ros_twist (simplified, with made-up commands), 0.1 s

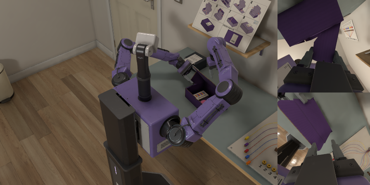R 514 -35 1058, 16 0 -99, 87 -47 14, 50. L 532 135 919, 5 -98 -20, 81 -8 59, 65. Base. Camera -569 -929 2125, 40 64 -65, 82 -57 -6

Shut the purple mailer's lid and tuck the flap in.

right_twist: {linear: {x: 0.053, y: 0.184, z: -0.023}, angular: {x: -0.16, y: 0.23, z: 1.04}}
right_gripper: {position: 0.050}
left_twist: {linear: {x: 0.000, y: 0.000, z: 0.000}, angular: {x: 0.00, y: 0.00, z: 0.00}}
left_gripper: {position: 0.056}
cmd_vel: {linear: {x: 0.000, y: 0.000}, angular: {z: 0.00}}
